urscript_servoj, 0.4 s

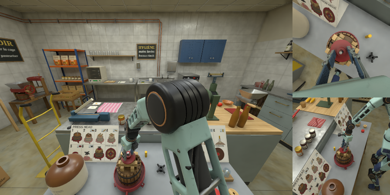R joints -28 23 0 113 9 30 -25, 469 251 232, 17 18 -97, 71 -71 0, 46. Torso joints 403. Base. Camera 13 135 817, 93 0 -37, 0 -100 0
servoj([-0.4843, 0.4078, -0.0082, 1.9770, 0.1605, 0.5250, -0.4349])
rq_move(171)
set_torso([0.403])
set_base([0.000, 0.000, 0.0000])

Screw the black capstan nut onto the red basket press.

servoj([-0.4595, 0.3246, -0.0110, 1.9915, 0.1565, 0.5964, -0.4522])
